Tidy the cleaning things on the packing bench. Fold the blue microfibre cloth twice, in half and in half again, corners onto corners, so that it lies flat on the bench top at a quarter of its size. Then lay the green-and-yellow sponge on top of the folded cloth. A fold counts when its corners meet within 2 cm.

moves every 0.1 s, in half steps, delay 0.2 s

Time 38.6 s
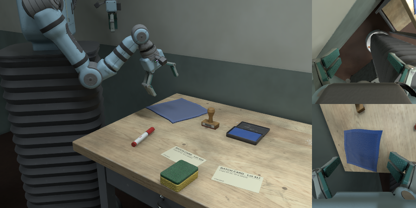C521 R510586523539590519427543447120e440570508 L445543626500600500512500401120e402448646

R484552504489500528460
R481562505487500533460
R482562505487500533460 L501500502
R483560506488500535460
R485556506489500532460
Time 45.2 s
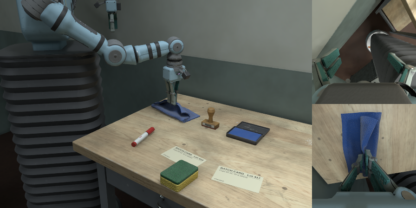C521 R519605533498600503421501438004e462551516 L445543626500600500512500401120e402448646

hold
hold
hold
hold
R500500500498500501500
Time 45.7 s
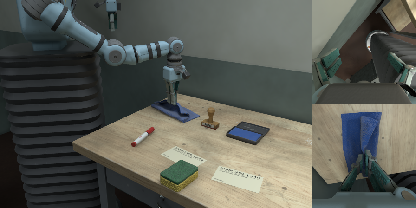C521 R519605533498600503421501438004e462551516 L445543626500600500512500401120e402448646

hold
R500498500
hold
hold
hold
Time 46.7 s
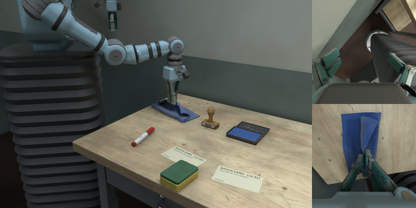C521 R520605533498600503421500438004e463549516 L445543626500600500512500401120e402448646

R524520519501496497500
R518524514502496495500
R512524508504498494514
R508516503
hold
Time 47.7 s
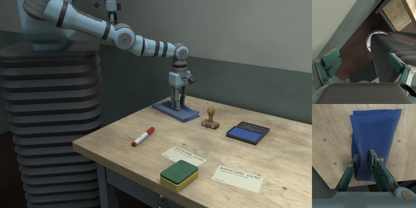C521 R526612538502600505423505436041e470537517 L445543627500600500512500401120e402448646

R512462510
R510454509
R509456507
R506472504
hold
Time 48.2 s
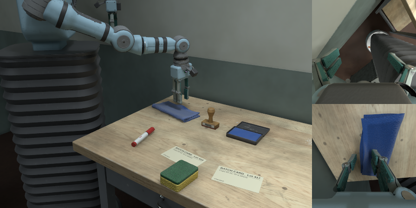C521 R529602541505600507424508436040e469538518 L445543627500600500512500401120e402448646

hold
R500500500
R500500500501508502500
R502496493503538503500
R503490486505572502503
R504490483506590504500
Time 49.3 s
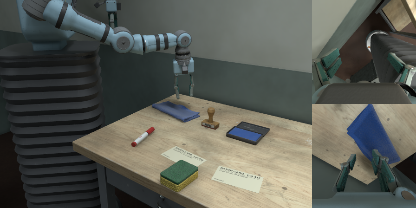C521 R531598537507599508402505517044e469540516 L445543626500600500512500401120e402448647

R505490485508592505500
R505490485508592505500
R504490483509590507500
R504490483509594507503
R505490485509592507500
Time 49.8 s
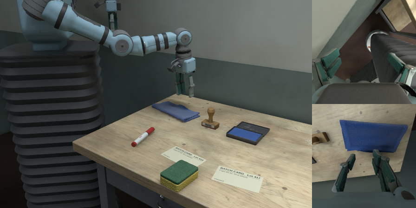C521 R532595533509599509448497585047e469542513 L445543626500600500512500401120e402448646

R505490485509592507500
R505488485511592506500
R504488483511594506500
R504490483511592506500
R504492483511590506504
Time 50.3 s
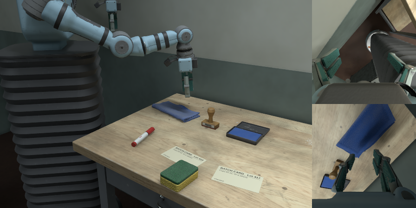C521 R534592529511599510530487595050e469543511 L445543627500600500512500401120e402448646

R505490485512592508500
R505490485512592508505
R505492485514590508500
R505494485514590508500
R504494483512592508500
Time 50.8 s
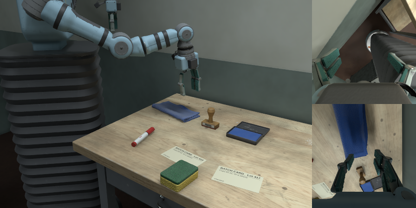C521 R535590525513599510591484539055e469543508 L445543626500600500512500401120e402448646

R504496483512594508503
R505498485512594508500
R505498485512592510500
R505498485512590510500
R505500485512584508500
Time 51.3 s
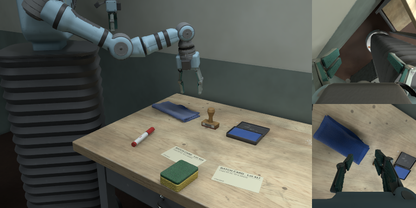C521 R536589521514598510590492456058e470543506 L445543626500600500512500401120e402448646

R503500490508554505500
R501500497503520501500
hold
hold
hold
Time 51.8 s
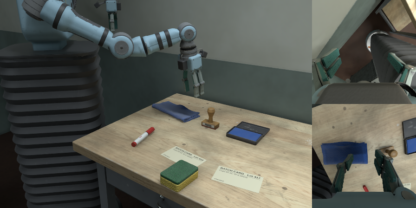C521 R537589518514598510558500419058e470542505 L445543626500600500512500401120e402448646

R500510500e499512498 L500510500e500510500
R499528498e499528498 L500528500e500528500
R499542498e499542498 L499542498e500542500
R500544500e500544500 L500544500e497546499
R500536500e502540499 L500536500e495540498
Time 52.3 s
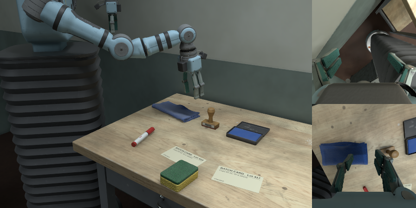C521 R537593518514598510559500419058e470547504 L445547626500600500512500401120e403453647

R500518500e502522499 L500518500e495522498
hold
hold
hold
hold
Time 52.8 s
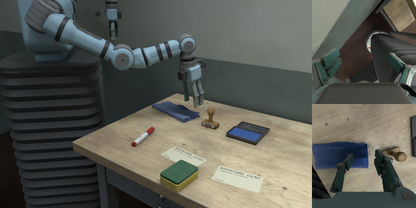C521 R537599518514598510559500419058e470553504 L445553627500600500512500401120e402458646

R504526500508500503475
R508550499513500506474
R510556498512500504500
R508546499
R504526500
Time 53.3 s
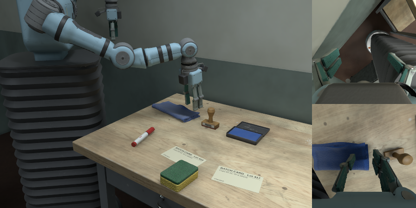C521 R538606518511598516559506419032e473549502 L445553627500600500512500401120e402458646

L498500501
R500500500
hold
hold
R499506498
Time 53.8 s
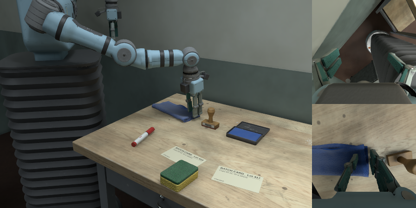C521 R539611518511598517559507419032e473548502 L445553627500600500512500401120e402458646

R499510498
R500512500
R500512500
R500512500
R500510500
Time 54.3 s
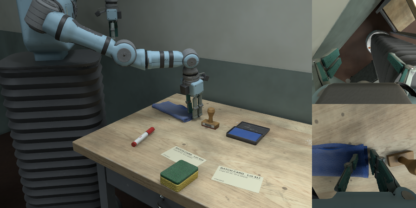C521 R539613518511598517559508419032e473548502 L445553626500600500512500401120e402458646

R500510500
R500500500
hold
hold
hold
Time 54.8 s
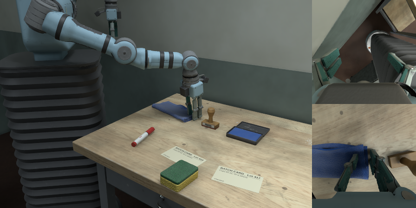C521 R539614518511598517559507419032e473547502 L445553626500600500512500401120e402458646

hold
hold
R500500500500500500491
R498502501
R497504503500500500490
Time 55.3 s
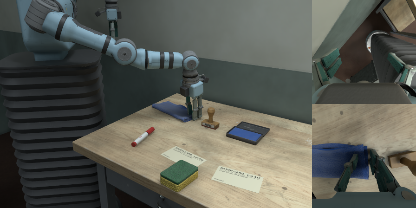C521 R539614518511598517559507419032e474547502 L445553626500600500512500401120e402458646

R496504506499500498490
R496504506500500500490
R496504506498500501492
R496502506498500501494
R494502507500500500500
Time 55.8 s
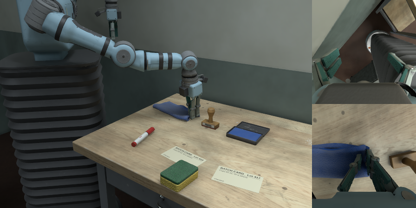C521 R538614519512598517559507419010e472549503 L445553626500600500512500401120e402458646

R494502507
hold
hold
hold
R495490508497500499500
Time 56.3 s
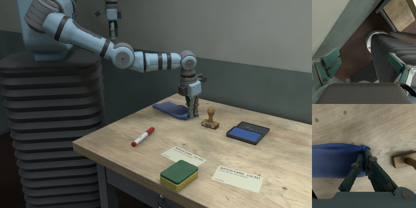C521 R537614520512598517559507419005e471551503 L445553626500600500512500401120e402458646

R492476512494500496500
R489468515492500495500
R488470513492500497500
R491480510
hold
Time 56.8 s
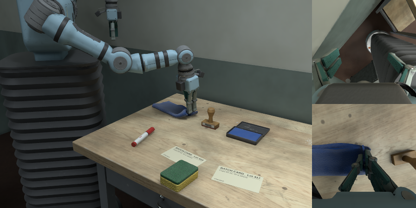C521 R535608523515598512559501419004e468557507 L445553626500600500512500401120e402458646

hold
hold
hold
R487486518499498498500
R474472538
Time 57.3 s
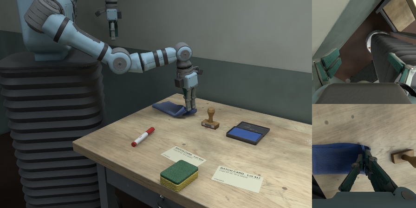C521 R535608523515598511559501419004e467557507 L445553626500600500512500401120e402458646

R465470548
R463478548
R464488550503500503500
R464496550506500504500
R463504548507498506500
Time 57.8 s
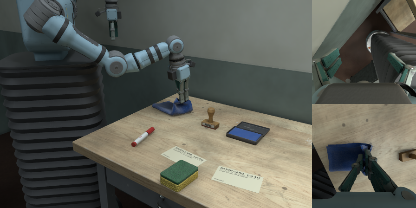C521 R527602535516598512559500420004e461562515 L445553627500600500512500401120e402458646

R465506548507498506500
R475506531
hold
hold
hold
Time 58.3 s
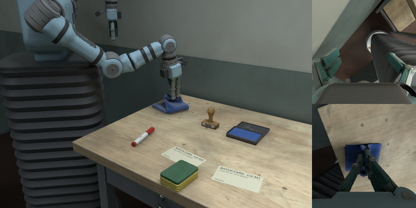C521 R520603544513598516560505420004e457564521 L445553627500600500512500401120e402458646

hold
R500500500
R493500509503500503500
R483498522512500508500
R475500529515500511500
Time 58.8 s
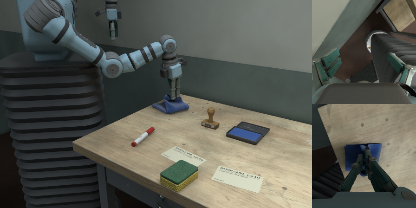C521 R520603544512598517560507420004e457564521 L445553626500600500512500401120e402458646

R472502532518502513500
R474506532518502513500
R476512526515500511495
R481520522510498509500
R486528518507500506500
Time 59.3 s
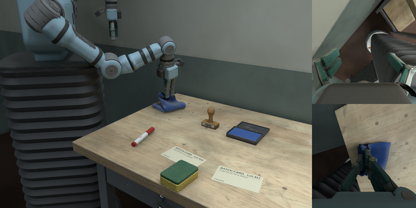C521 R513604552502595530558524422003e456565521 L445553626500600500512500401120e402458646

R492524512505500502515
R495512504
hold
hold
R497498503503500503522
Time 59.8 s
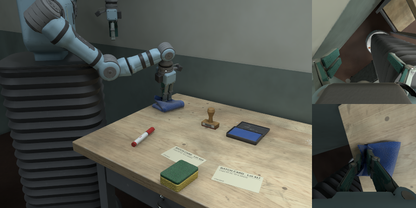C521 R511609555499594534557528423018e454566521 L445553627500600500512500401120e402458646

R492496512507500506500
R490484514509500507500
R491468510512500508500
R497458503511500506500
R500454500
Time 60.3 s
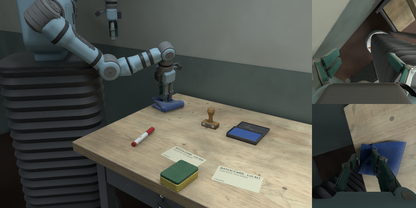C521 R509605557495592539556535425040e455566520 L445554627500600500512500401120e402458646

R504450494
R508450488
R510462488
R505480492
R501496497
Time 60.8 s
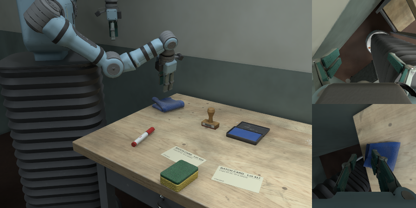C521 R511593555494591542555538426040e459562519 L445553627500600500512500401120e402458646

hold
hold
R499518496487496505500
R495536491474492510500
R496544489471492513500
R498540490476492511500
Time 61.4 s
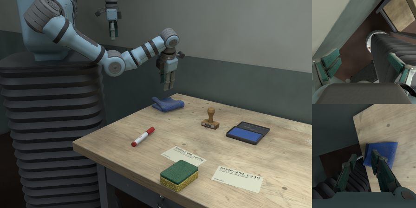C521 R510595555490593536556535425040e461559521 L445553626500600500512500401120e402458646

R500536489484494504500
R504530488490498497500
R506524487
R507522485
R511518483
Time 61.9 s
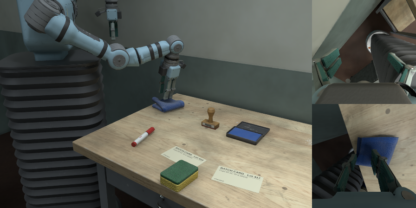C521 R511605552483596520558526423040e463556522 L445554627500600500512500401120e402458646

R511514485
R508508493
hold
hold
hold
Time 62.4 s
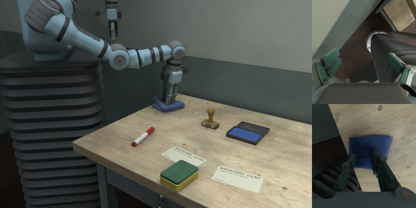C521 R513609549484597520558526423040e464556519 L445553626500600500512500401120e402458646

R502502495
R505504492502500499500
R506504489
R506502489
hold
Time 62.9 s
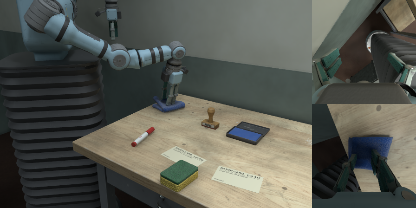C521 R513609548484596521558526423040e465556518 L445553627500600500512500401120e402458646

R501500497
hold
hold
R499484498505500490500
R498466494509500479500
R496460484511498472500
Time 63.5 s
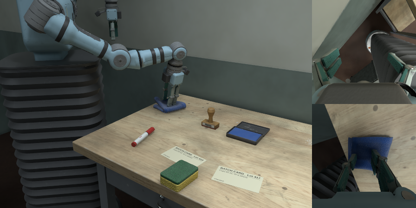C521 R514609547485597521558526423040e464557518 L445553627500600500512500401120e402458646

R494462472510494470506
R495466455507484467500
R496468439501476463508
R496472429496474461500
R496474422491476460505
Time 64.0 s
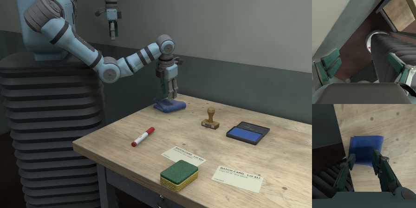C521 R513599539510595529569514429048e453571513 L445553627500600500512500401120e402459647

R496474422486476463500
R498474422483476466505
R498476422480476469500
R499482419477478473505
R500488416471478479500
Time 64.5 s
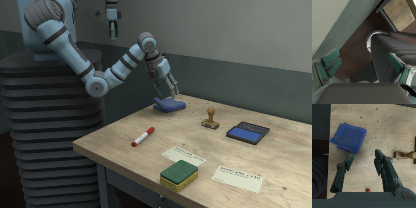C521 R512591519537590525582481446061e445579497 L445553626500600500512500401120e402459647

R502494416467478487505
R502496416467478493500
R503498418467480498505
R503498418467478502500
R503498418470478505505
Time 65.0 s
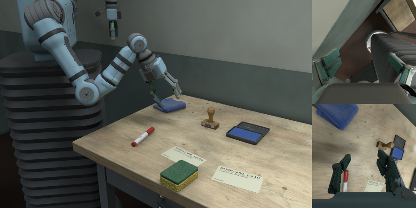C521 R512589498546588511587458472074e443578479 L445553626500600500512500401120e402459647

R503498418471476509500
R502498416472476511505
R502498416473476514500
R503498418477476517505
R505498419481474518500
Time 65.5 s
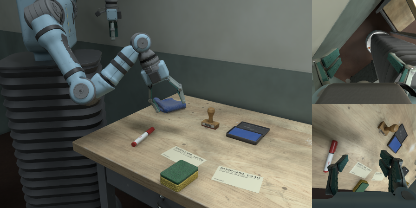C521 R513589476539592496592461503088e444571464 L445553626500600500512500401120e402459647

R505500419484472519505
R503500418486472518500
R502500416487472518505
R504502415489472517500
R504506415491470516506
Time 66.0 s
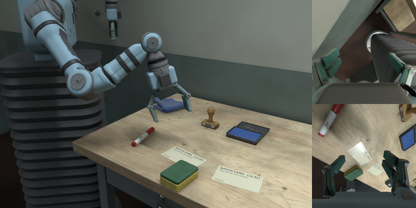C521 R514589454524597491593480531100e448561454 L445553626500600500512500401120e402459647

R505510417492470514500
R503512419492470512505
R503512418490470508500
R503512418491470504505
R503514418493470503500
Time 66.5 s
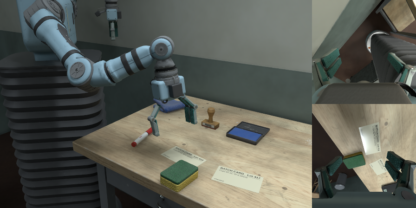C521 R515591432513599490582495557115e451552449 L445553626500600500512500401120e402459647

R503512424493472503500
R502508450494482500500
hold
R502500499
hold
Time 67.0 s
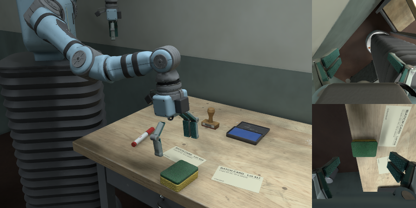C521 R515594414513599489568499574120e454545447 L445553626500600500512500401120e402459646

R501504502
R504526500
R508548499
R508556499498500501500
R506552500
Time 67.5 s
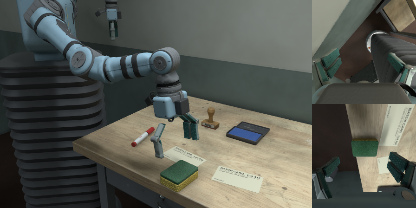C521 R516598415513598488568500573120e455546449 L445553626500600500512500401120e402458646

R504546500
R504540500
R504538499
R502532499
R502520499
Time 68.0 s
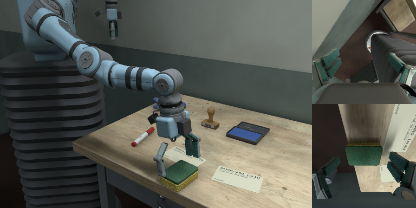C521 R517610414512598488568500573120e459545453 L445553626500600500512500401120e402458646

hold
R502500499
R500500500499500498463
hold
R500500500500500500500
